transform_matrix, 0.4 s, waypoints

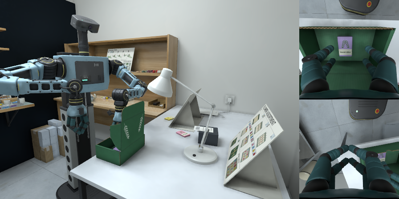R 339 -217 893, 1 0 -100, 0 100 0, 0, tips 19 -7 130, 19 6 131, -19 6 130, -19 -7 130. L 429 -24 836, 1 -1 -100, -21 98 -1, 71, tips 19 44 131, 19 -43 131, -19 -44 131, -19 44 131. Base. Camera 1084 -568 1212, -63 75 -21, 77 64 1
right matrix: -1.000 -0.003 0.007 0.339 -0.003 1.000 -0.002 -0.217 -0.007 -0.002 -1.000 0.893; gripper: 0.000; thumb: 0.019 -0.007 0.130; index: 0.019 0.006 0.131; middle: -0.019 0.006 0.130; ring: -0.019 -0.007 0.130
left matrix: -0.978 -0.206 0.013 0.429 -0.206 0.979 -0.006 -0.024 -0.011 -0.009 -1.000 0.836; gripper: 0.071; thumb: 0.019 0.044 0.131; index: 0.019 -0.043 0.131; middle: -0.019 -0.044 0.131; ring: -0.019 0.044 0.131
base: 0.000 0.000 0.000

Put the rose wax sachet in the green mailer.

right matrix: -1.000 -0.003 0.008 0.339 -0.003 1.000 -0.004 -0.216 -0.008 -0.004 -1.000 0.894; thumb: 0.019 -0.006 0.130; index: 0.019 0.003 0.129; middle: -0.019 0.003 0.129; ring: -0.019 -0.004 0.129
left matrix: -0.988 -0.157 0.003 0.386 -0.157 0.988 0.003 0.119 -0.004 0.003 -1.000 0.862; gripper: 0.072; thumb: 0.019 0.045 0.131; index: 0.019 -0.044 0.131
